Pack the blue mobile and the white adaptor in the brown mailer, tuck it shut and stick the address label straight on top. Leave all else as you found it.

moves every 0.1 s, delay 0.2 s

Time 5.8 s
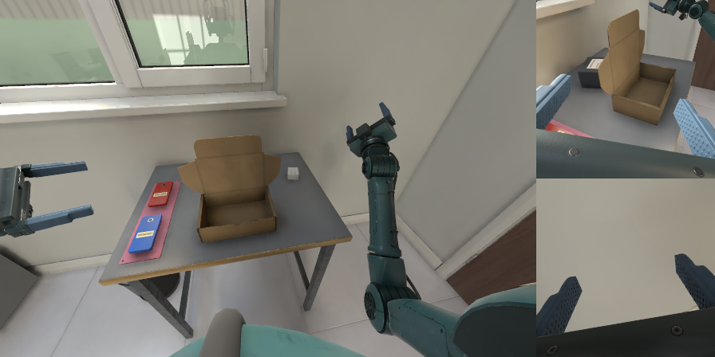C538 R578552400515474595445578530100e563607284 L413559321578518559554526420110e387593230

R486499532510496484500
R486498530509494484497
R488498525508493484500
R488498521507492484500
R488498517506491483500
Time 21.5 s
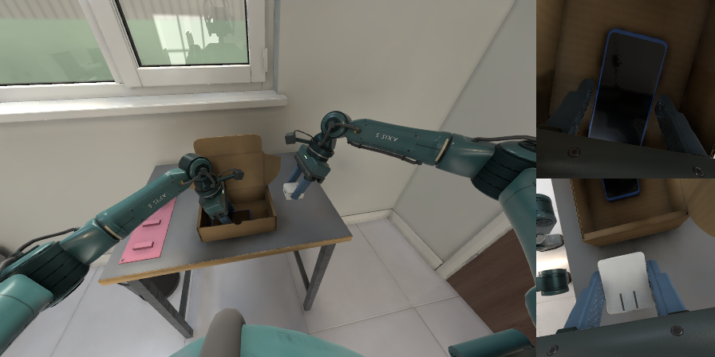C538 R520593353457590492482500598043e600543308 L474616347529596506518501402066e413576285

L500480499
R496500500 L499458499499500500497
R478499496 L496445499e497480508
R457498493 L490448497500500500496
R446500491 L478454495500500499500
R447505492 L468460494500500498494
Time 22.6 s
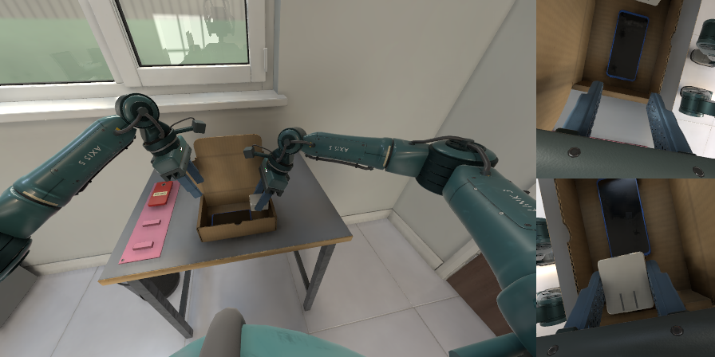C538 R494606350457590492482500598043e581549317 L453577343532594506518500402048e397556282

R501520500 L468477525500500498493e500474504
R500509501 L477486539500500498500e516476516
R501506500500500499510 L487496545
R501506500500500499509 L495502532
L499502513
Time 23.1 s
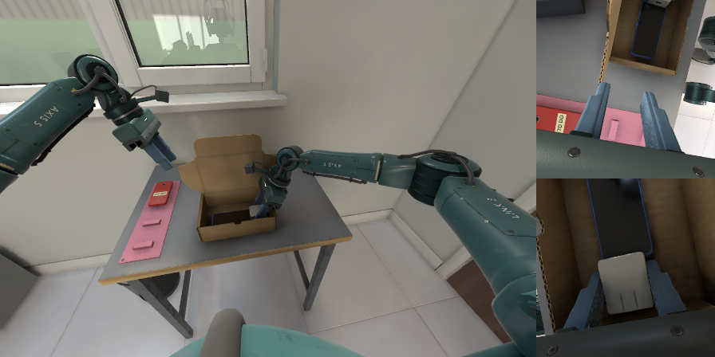C538 R494614350456590492482500598047e580553317 L438567357536593505518499402034e400544287

R501499500
hold
L500501500500500500500
hold
L500500500
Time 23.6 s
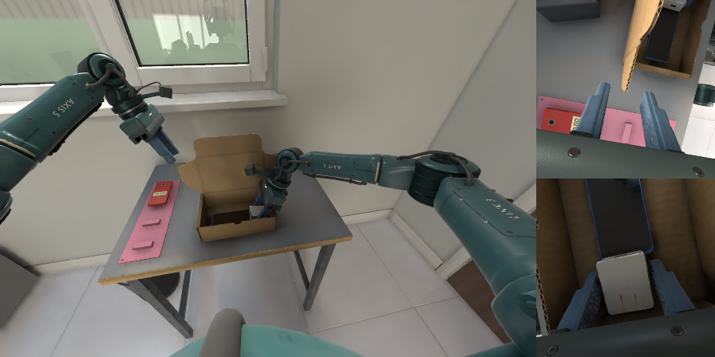C538 R494615350457590492482500598052e580553316 L438567360535593506518499402034e402542288

hold
R500496500
R500480500
R500462500
R502452500
R506452500500499499497
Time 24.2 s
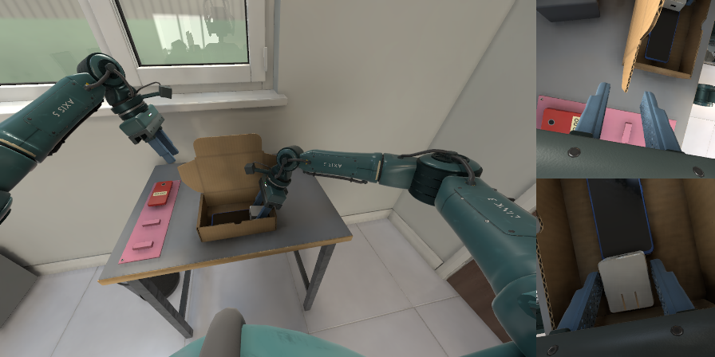C538 R494612350457590492482500598052e581552316 L438567360535593506518499402034e402542288

R515455502500499498500
R523459504500500498500e513477495 Le500499500
R529461507500500498500
R531463508500500497496
R531464510500500497500
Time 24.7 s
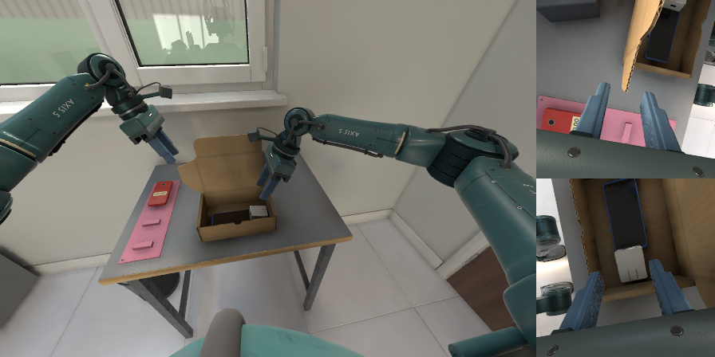C538 R501586351459591492482500598049e587539315 L438568360536593505518499402034e402543288

R529465514500499497495
R522472525500499497500
R512480536500500497494
R501490543
R494497544500500498500
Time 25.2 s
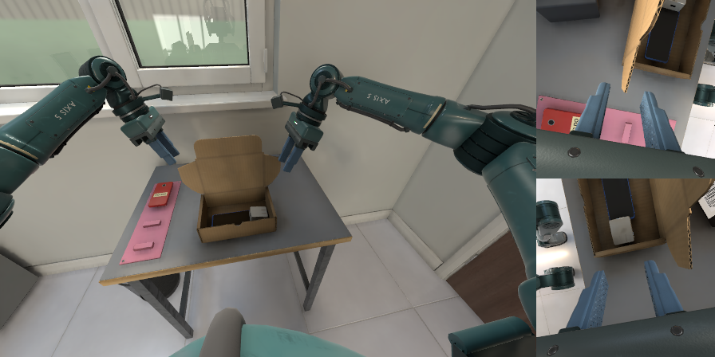C538 R515569360463593492481501598036e587532314 L438568360535593506518499402034e402543288

R494501529
hold
R500501502
hold
R499501500501500500500
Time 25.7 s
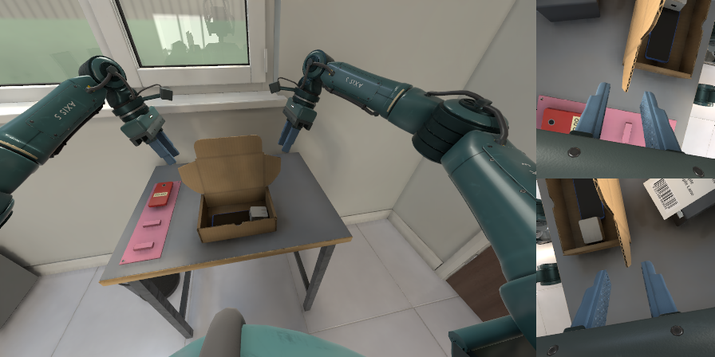C538 R514567374465593492481502598034e575531318 L438568360535593506518499402034e402543288

hold
hold
R499519499500500500493 L500518499501501500493
R497537498501500500486 L501534498501501500486
R494542498 L503539499501501500500
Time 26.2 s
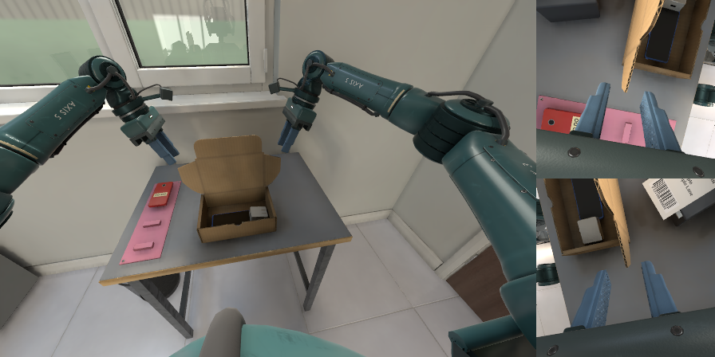C538 R514568374465593493481501598034e576532318 L438568360535593506518499402034e402545288

R492533498501500501500 L505531500
R494519498 L504518500
hold
R500500500
R500500500500500500480 L500499499500500500480
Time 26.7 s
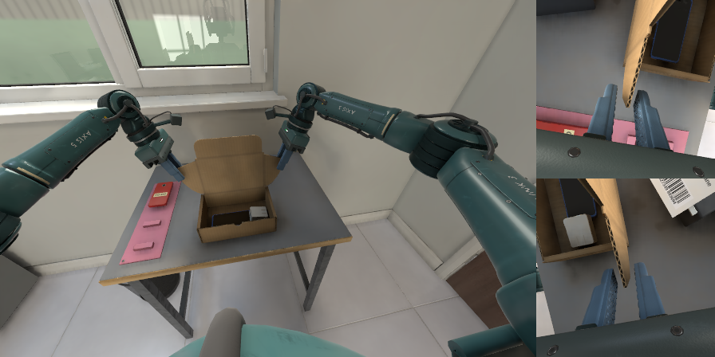C538 R511584373465593494481500598020e577539318 L440583360536593507517501401020e400552286

R500500500 L500500500
L500500500
hold
hold
hold
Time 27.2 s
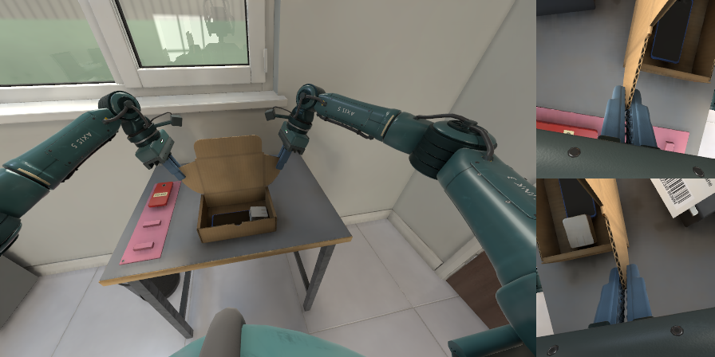C538 R511584373465593494481499598002e577539318 L440583360536593507517501401003e400552286

R500500499500501500500 L500500499500499500500
R501500497500508500500 L501500497500492500500
R501500494499515500500 L502500494500485500500
R501499492499519500500e517493494 L502500492499481500500
R500499491499519500500e517493493 L503500492499481500500
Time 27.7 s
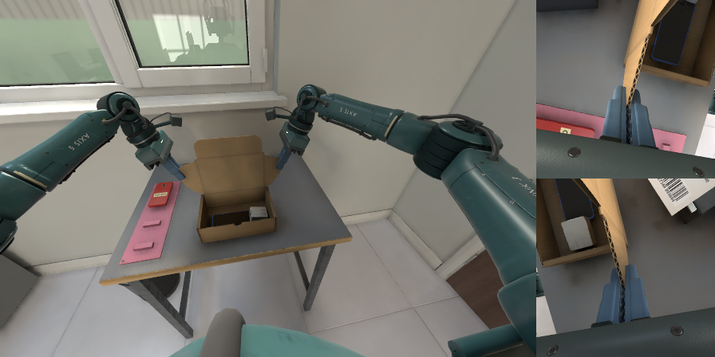C538 R512584372464593498492499600002e581539317 L440583359535593511528501404002e398553284

R499500491499519500500 L503500492500480500500
R499500492499519500500 L504500493500480500500
R498500492500520500500 L505500494500480500500
R498500492499520500500 L505500494500480500500
R497500492499519500500 L506500494499481500500
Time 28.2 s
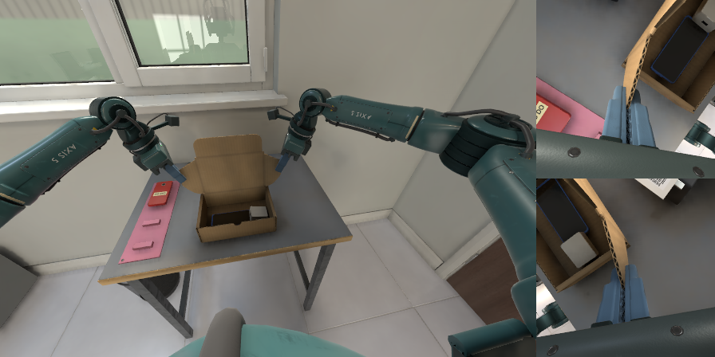C538 R511583368465593511528499596002e588535314 L442582355529593522560500420002e392555279

R496500492499519499500 L506500494499481500500
R496500492499519500500 L506500495500480501500
R495500492499519500500 L507500495500480501500
R495500493499519500500 L507500496500481500500
R494500493499519500500 L508500496499481500500
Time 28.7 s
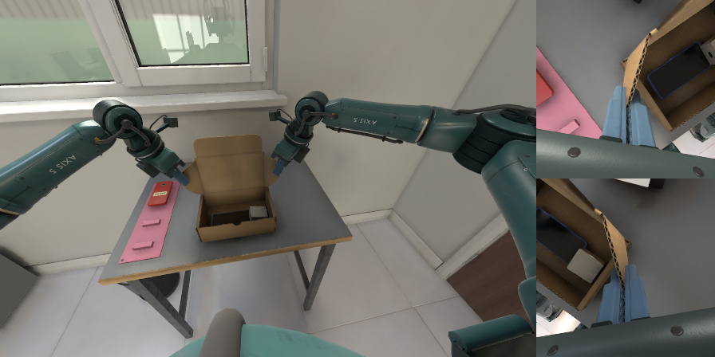C538 R510583365470593521556499583002e590533313 L445582352521593530582500443002e391556278

R494500493499519500500 L508500497500480500500
R494500494499519500500 L508500497500481500500
R493501494499519500500 L508500498500481500500
R493501495499519500500 L508500498500481500500
R492502494501519501500e488492503 L509501498502481501500
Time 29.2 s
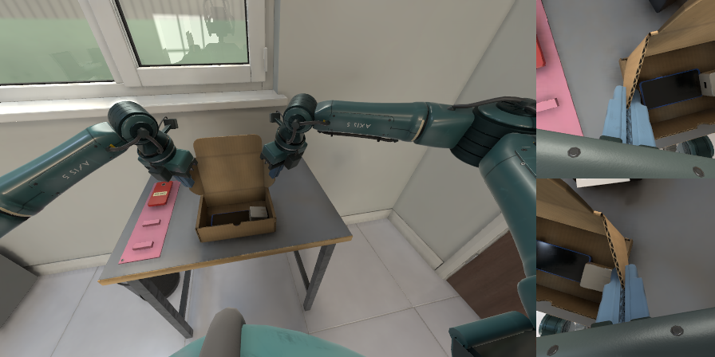C538 R506583361480593531584499555002e586529314 L449582350508593536598500479002e394556280

R493503493502519501500 L509502497504481501500
R493504492504518502500 L509503496506482500500
R494505492506517503500 L508504496508483500500
R495507491509515504500 L508506494510485501500
R496509490511512505500 L507507493513488501500
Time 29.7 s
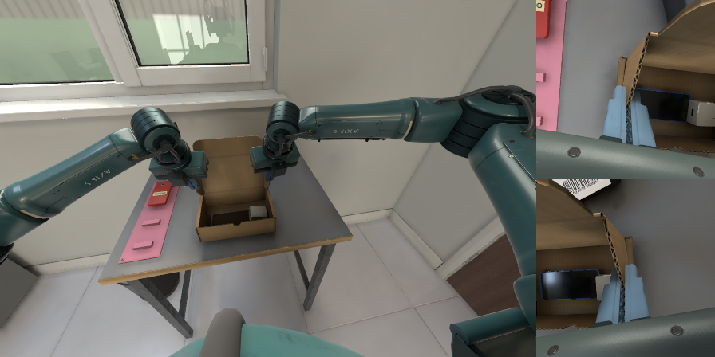C538 R503584358490589544597499524002e580526316 L453583348494590544599500513002e397557283

R498511489514507505500 L505510491516493502500
R500513489516503505500 L503511491517497503500
R502514489516500504500 L502513490518499504500
R502514490515499503500 L501513491516501504500
R502513492513498503500 L501511493513502504500
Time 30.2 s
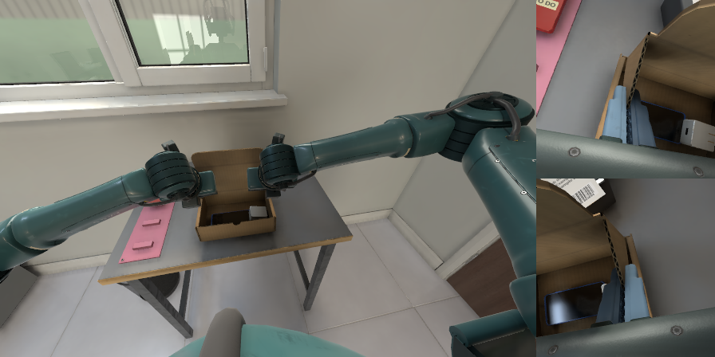C538 R502588353490571569599502512002e580529317 L456588344485572568597497524002e395564279

R502511494509498502500e499510501 L500509496510502504500
R502510495508497501500e500507501 L502508497508503504500e495491499
R502509495506497501500 L500507497507503503500e493467506
R501506496503498501500 L500505498e496468508
hold
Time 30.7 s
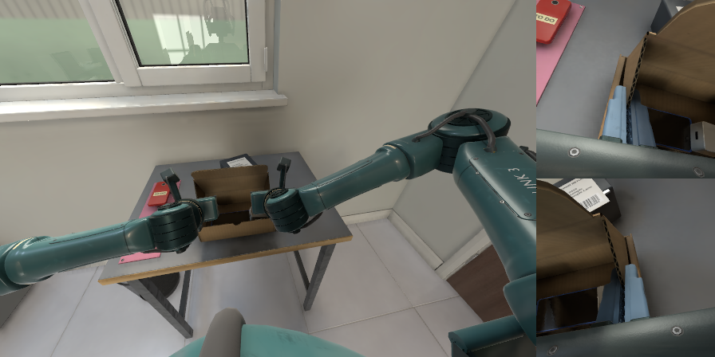C538 R503593351486554583599501516002e579535318 L456593341484554583598498520002e392562276

R500503498
L500501500
R500503498498499500514
hold
hold
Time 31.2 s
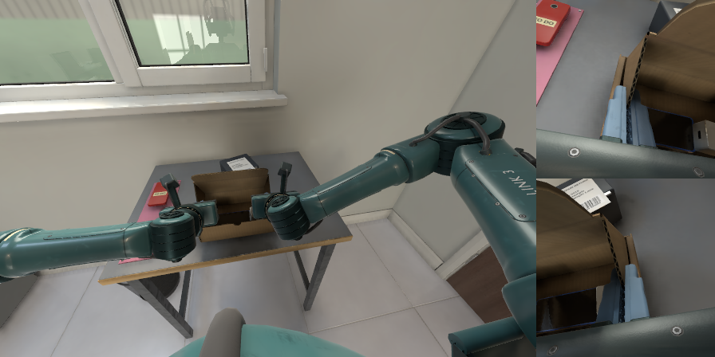C538 R503593350486554583599500516006e579535318 L456593341485554583598498519002e391558277

hold
R502497498
R509487486499498499500
R516478477497495498500
R519476484494491497497
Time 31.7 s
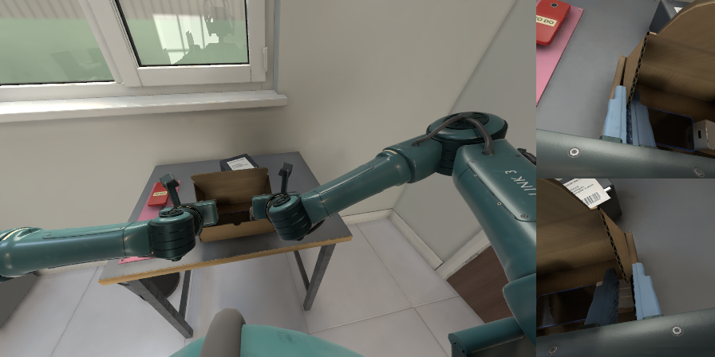C538 R505592348485555582598500518016e581534317 L456593341485554583598498519002e391558277

R519479497492488495500
R518481503491486494500e539476474
R515480503490486494497
R510477505490486494500
R503474507491486494500
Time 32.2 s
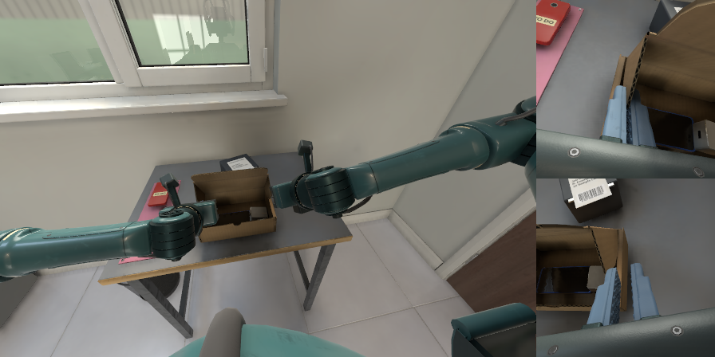C538 R514581344474568569592496538010e600523306 L456593341485554583598498519002e391558277

R494470509491485494500
R486467510490485494496
R479464511490486494500
R474466510491486495495
R466474506491487495500e465484514
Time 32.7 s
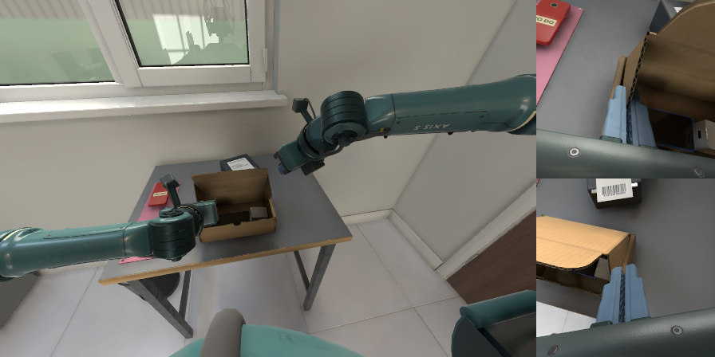C538 R510564349467581548579496561002e600513302 L456593341485554583598498519002e391558277

R458485500492488496500e458487516
R453499494495491497500e456492517
R454511489497495498500e458497515
R460518485497497498500e464500512
R470520483498497499500e473502508
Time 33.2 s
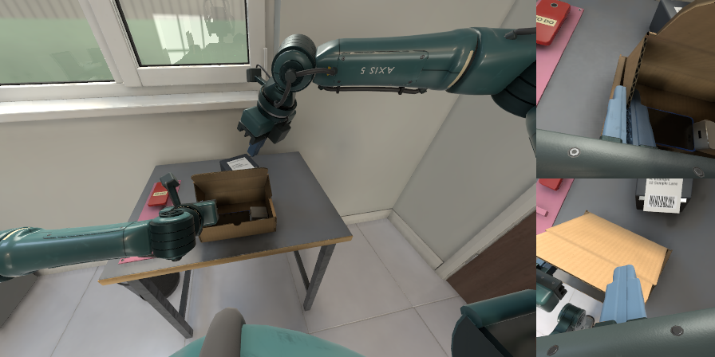C538 R488558349465588532567499575000e579508310 L456593341485554583598498519002e391558277

R485522482
R497524482
R503527486
R502531491
R501530498
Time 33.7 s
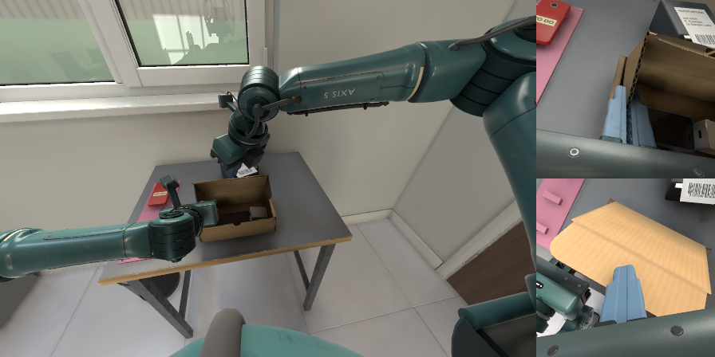C538 R480569340465589530565500576000e573509313 L456593341485554583598498519002e391558277

R500525503
R500516503
R500503502498501500500
R501481501495505500500
R500465505493510500511
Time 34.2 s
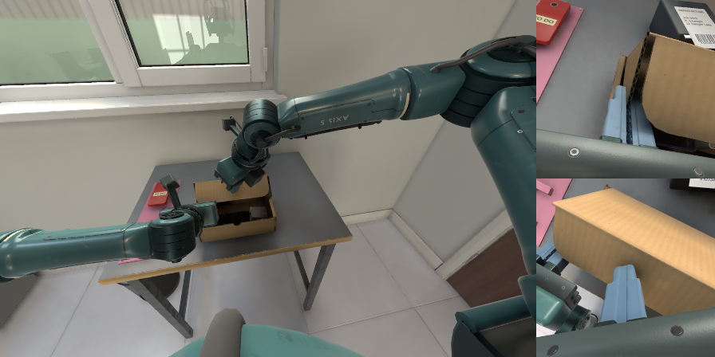C538 R480577341465589530565500576000e572513314 L456593341485554583598498519002e391558277

R500468517491514501500
R500484526490515501526
R499501534490515501500
R499511539490515502522e483513508
R498517540490515502500e480517509
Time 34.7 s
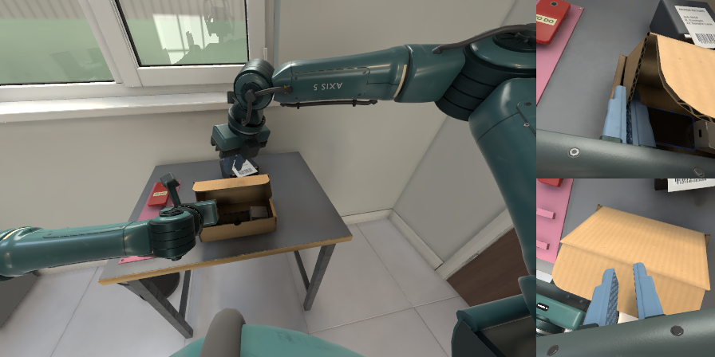C538 R480567350470593523581512558026e568512315 L456593341485555582598498519002e391558277

R497521539490515501514e477519508
R495530535491514501500
R493538530492514501500
R491545521493512501500
R489548513494509501500
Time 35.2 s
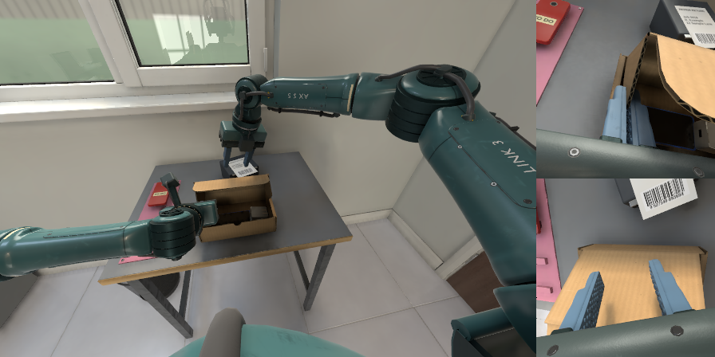C538 R479580369472595513592523532049e555523319 L456593341485555582598498519002e391558277

R490548507496506501500
R492543502498504501500
R496534495
R498524491
R500511494
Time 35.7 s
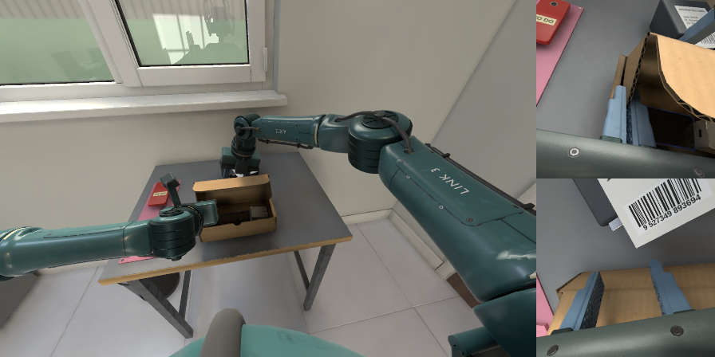C538 R474603372472596509594526520049e547537320 L456593341485555582598498519002e391558277

R500504497
hold
hold
L500500500500500501514
hold
hold
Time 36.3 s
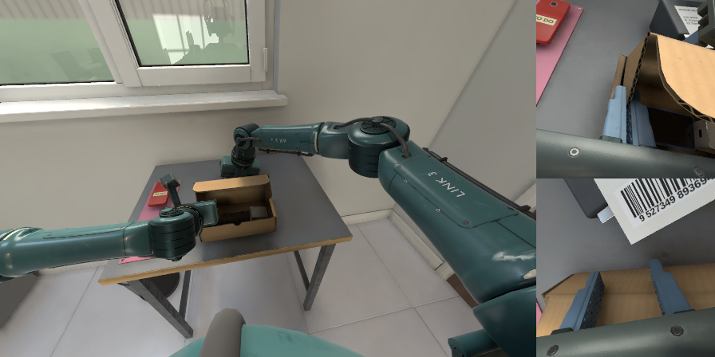C538 R474606371472596509594526520049e548538320 L456593341484555582598499519007e391558277

hold
L499497497
L498487484499502500500
L495478474498505500500
R500501499 L489477480496511501497
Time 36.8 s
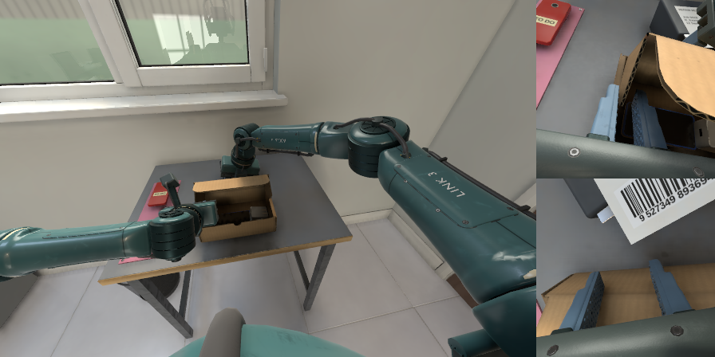C538 R474606370472596509594526520049e548538320 L455591338485555582598499518016e390557276

L485481491494515502500
L484482497494517502500
L486482498494518502497
L490481499493518501500
L494480500493517501500e488478478
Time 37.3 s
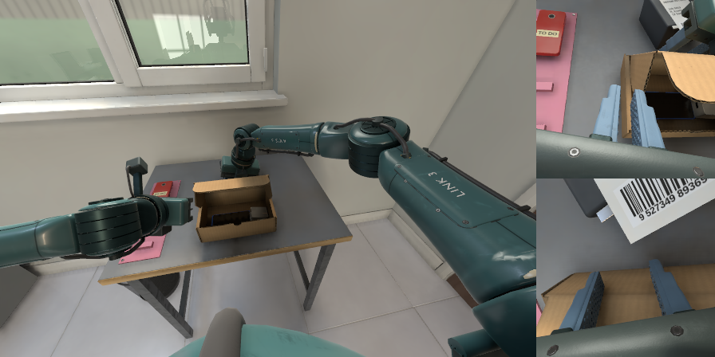C538 R474606370472596509594526521049e548538320 L449581332504562578600503492010e377547261

L501478501494517502500
L506476502494517502497
L512474504493517501500
L517474504493517501495
L524477505494518502500
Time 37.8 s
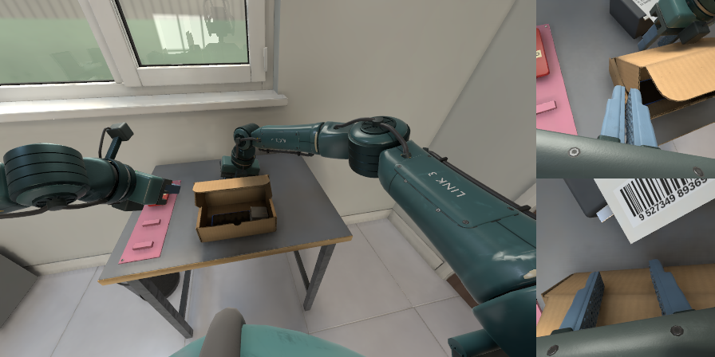C538 R474606370472596509594526521049e548538320 L450568333525571566593503462004e374537255

L531482506494517502500
L540495507495513501500
L548506507496510501500e526494537
L552515507497507501500e530497538
L547514506499505500500e529498532
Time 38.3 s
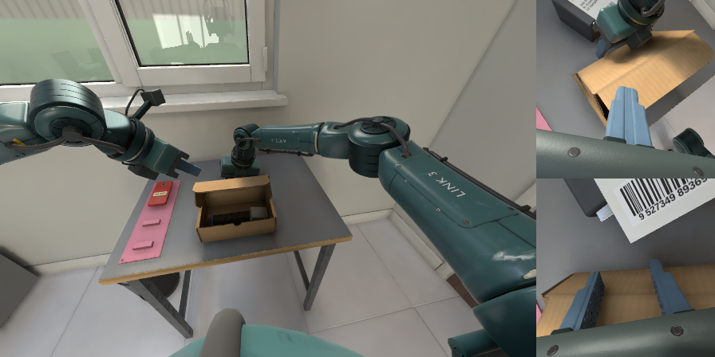C538 R474606370472596509594526520049e548538320 L468563336538578550579501439000e383533270

L528510503e519502519
L508503501500501500500
hold
hold
L501511495
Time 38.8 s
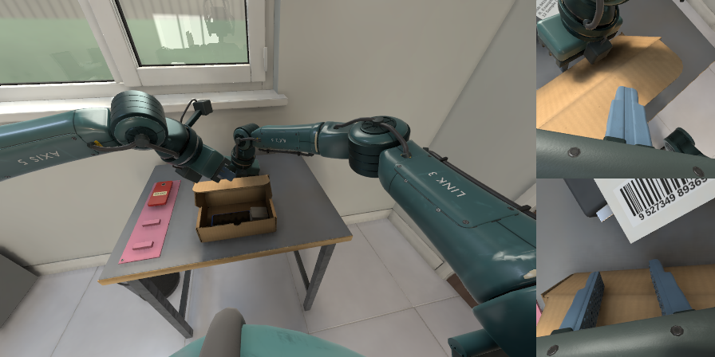C538 R474606370472596509594526521049e548538320 L480567338540579547576500435000e391532279

L501521490
L502525486
L502524486
L502525487
L501525491
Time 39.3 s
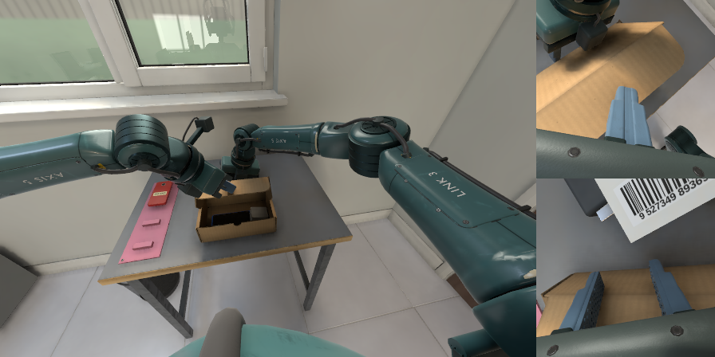C538 R474606370472595509594526521049e548538320 L481575333540579547576500435000e390537278

L500524498
L499522503
L499520506
L498518507e501505501
L498516507
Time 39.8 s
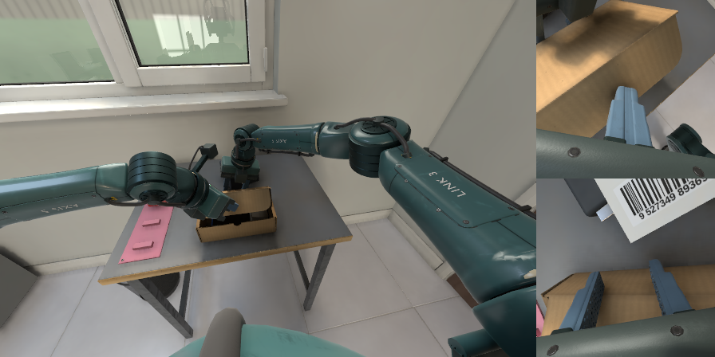C538 R474606370472595510594526521049e548538321 L481587331540579547576500435000e389543278

L498514508
L499514506
L499515503
L500515500
L500514499
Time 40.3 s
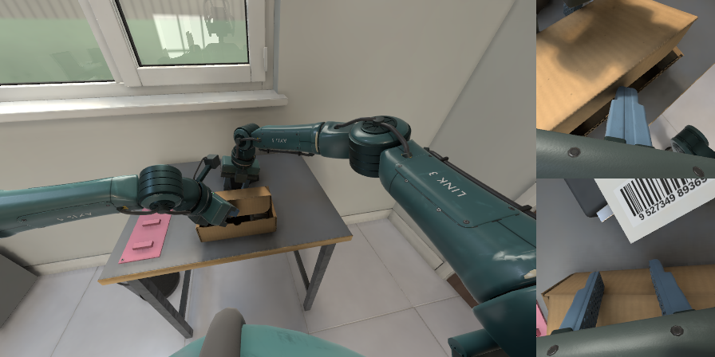C538 R474606370472595510594526521049e548538321 L481594333540579547576500435000e390546278

L500514498
L500512497
L500508499
hold
hold
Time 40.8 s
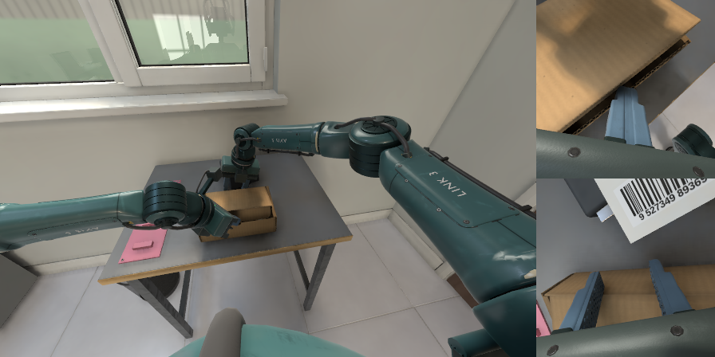C538 R474606370472595510594526521049e548538321 L481600331540579547576500435000e389550277

hold
L501494494
R501498501501500500500 L502486486
R507484506505495499500 L502473489
R514468513510489498500 L501465497e499480501
R516462516512486497500 L500468511e501480503
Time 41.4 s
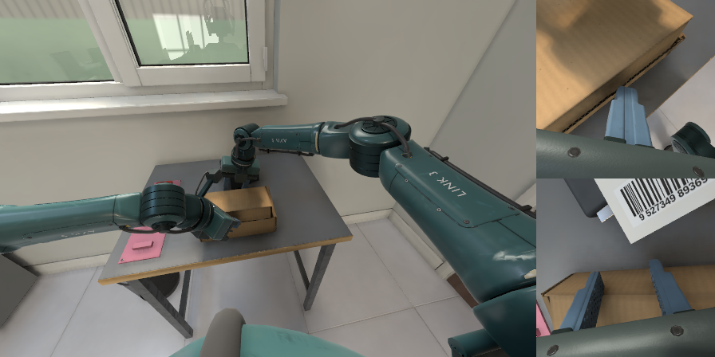C538 R474606370472595510594526521049e548538320 L482598328540579547576500435000e389549277

R515465514512485497500 L499478523e505486506
R513470513512484498500 L498495531e508496508
R512474512512484498500 L499509531e508503508
R510476511513485498500 L499519519
R509480509512485499500 L500524505
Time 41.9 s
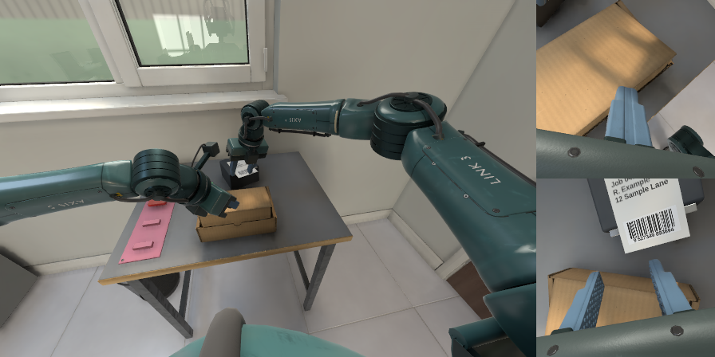C538 R482587378472593523585513550049e558527320 L482586337540579547576500435000e391542280

R507484508512484499500 L501526498
R506488508511484499500 L501526497
R505491507511484499500 L500523498
R505494506511484499500e514498498 L500519499
R504498505512484499500 L499511499
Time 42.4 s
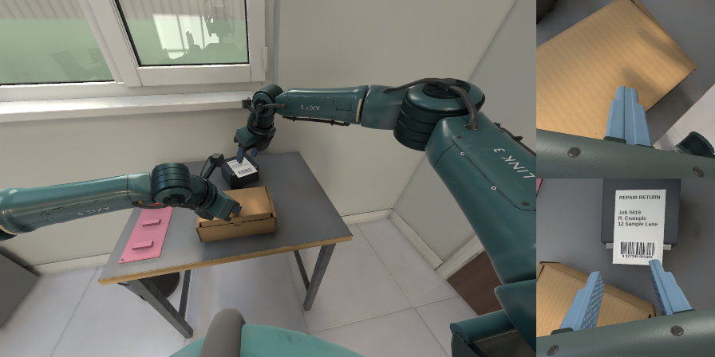C538 R486578382466588534568497574049e565524319 L482598339540579547576500435000e392549280

R503501504511485499500
R502504503511484499500
R502504503511484499500 L498503499
R502506502511484499500 L493488500498502501500
R502507502511484499500 L485472500498505502510
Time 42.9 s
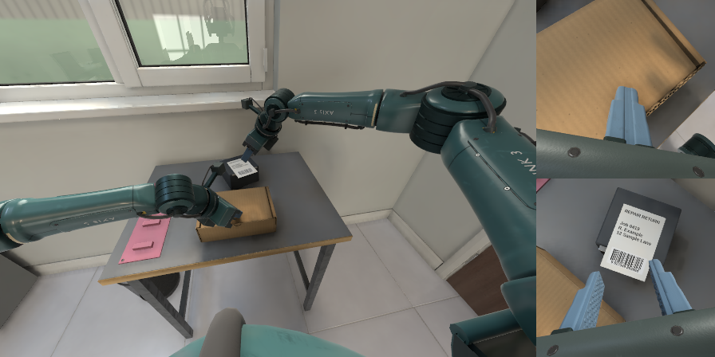C538 R488578384458581540543479588049e572527318 L482601339540578548576500435000e392550280

R501507501511484498500 L473470503498510503507
R501507501511484498500 L461481503497515505509
R501507501511484498500 L455489504496517505500
R502507501511484498500 L455491504496517505500
R502506501510484498500 L456491503496517505500
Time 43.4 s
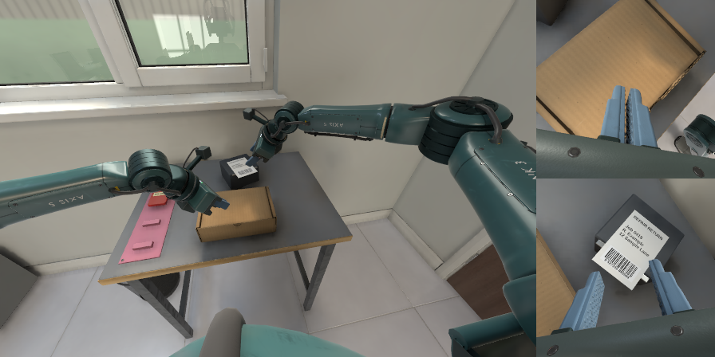C538 R489582385448575542515460590049e578532318 L468591340543582537564502423008e384543272

R502506501510484498500 L455491503496517505505
R501506501511484498500 L454491504497517505500
R501506500512484498500 L458493504497516505500
R501506500512484498500 L473495502498510503500
R500505500511484498500
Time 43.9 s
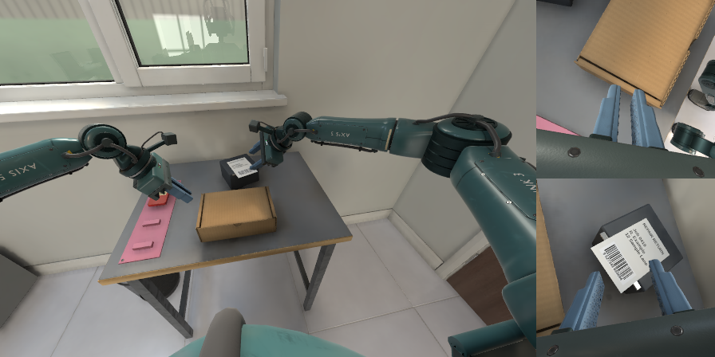C538 R490585385440569539487443581049e581539317 L444586342544588519539501408013e381541268

R500505500511484499500 L499500500
R501505500510485499500
R501504500507491499500
R500501500503496500500
hold
